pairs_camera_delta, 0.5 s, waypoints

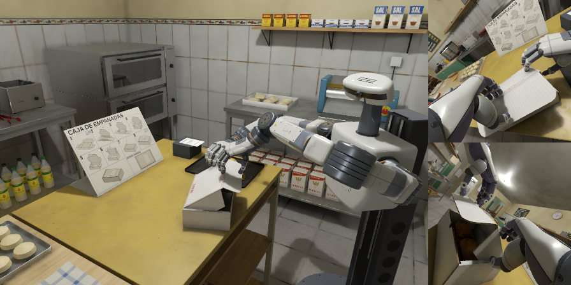R 11 97 1253, -45 87 -22, -46 -43 -78, 48, tips 15 14 124, 21 76 125, 4 79 125, -13 80 122, -27 82 109. L 65 97 1105, -12 91 40, 99 16 -5, 45, tips 15 -16 124, 21 -77 125, 4 -76 125, -12 -77 121, -28 -80 109. Base. Camera 1568, 1 -93 -38

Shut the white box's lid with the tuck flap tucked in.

R: position x=-25 y=-11 z=+4 rotation rx=+0.5 ry=-2.3 rz=-3.6 grip=+2 thumb thumb_x=+0 thumb_y=+1 thumb_z=+0 index index_x=+0 index_y=+3 index_z=+0 middle middle_x=-1 middle_y=+0 middle_z=+0 little little_x=-1 little_y=+0 little_z=+0 | L: position x=-4 y=-1 z=+10 rotation rx=-0.8 ry=+0.2 rz=-1.0 grip=+1 thumb thumb_x=+0 thumb_y=+0 thumb_z=+0 index index_x=+1 index_y=+0 index_z=+1 middle middle_x=+0 middle_y=+1 middle_z=+0 ring ring_x=+0 ring_y=+0 ring_z=+0 little little_x=+0 little_y=+0 little_z=+0 | base forward=+0 left=+0 turn_left=+0.0
